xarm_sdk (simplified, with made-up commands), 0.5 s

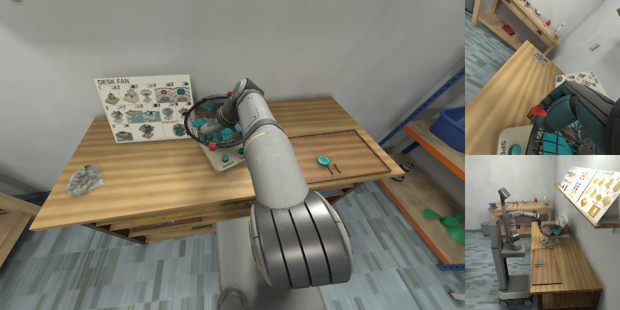R 368 165 205, 0 0 -100, 31 95 0, 8, tips 12 25 104, 13 53 106, 5 38 53. Base. Head -9 53. Camera 12 148 606, 60 -9 -79, -15 -99 0
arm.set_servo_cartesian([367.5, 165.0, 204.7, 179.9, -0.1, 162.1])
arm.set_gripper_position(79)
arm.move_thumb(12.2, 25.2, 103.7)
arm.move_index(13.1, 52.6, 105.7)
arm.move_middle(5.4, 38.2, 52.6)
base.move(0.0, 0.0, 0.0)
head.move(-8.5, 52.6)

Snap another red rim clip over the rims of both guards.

arm.set_servo_cartesian([367.6, 165.6, 205.3, 180.1, -0.2, 162.2])
arm.set_gripper_position(115)
arm.move_thumb(12.2, 22.4, 104.1)
arm.move_index(13.3, 55.3, 106.0)
arm.move_middle(5.4, 38.2, 52.5)
